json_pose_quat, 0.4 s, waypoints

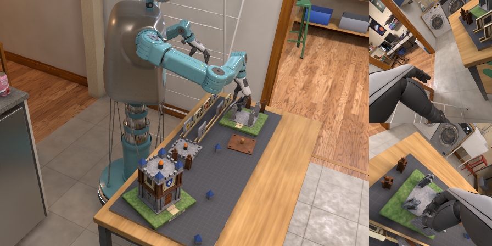R 492 -163 110, -33 17 -93, 66 -67 -35, 3, tips 15 38 124, 24 54 126, 7 56 125. L 353 284 107, -4 0 -100, -100 0 4, 96, tips 15 12 123, 21 -106 124, 4 -106 125. Base. Camera 14 -1700 1059, 12 81 -57, 99 -10 7
{"right": {"position": [0.492, -0.163, 0.110], "rotation": [0.144, -0.905, -0.382, 0.119], "gripper": 0.003, "thumb": [0.015, 0.038, 0.124], "index": [0.024, 0.054, 0.126], "middle": [0.007, 0.056, 0.125]}, "left": {"position": [0.353, 0.284, 0.107], "rotation": [0.015, 0.707, -0.707, -0.016], "gripper": 0.096, "thumb": [0.015, 0.012, 0.123], "index": [0.021, -0.106, 0.124], "middle": [0.004, -0.106, 0.125]}, "base": [0.000, 0.000, 0.000]}

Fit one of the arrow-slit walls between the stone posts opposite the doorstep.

{"right": {"position": [0.464, -0.167, 0.159], "rotation": [0.102, -0.900, -0.411, 0.103], "gripper": 0.000, "thumb": [0.017, 0.054, 0.118], "index": [0.022, 0.046, 0.123], "middle": [0.006, 0.050, 0.122]}}
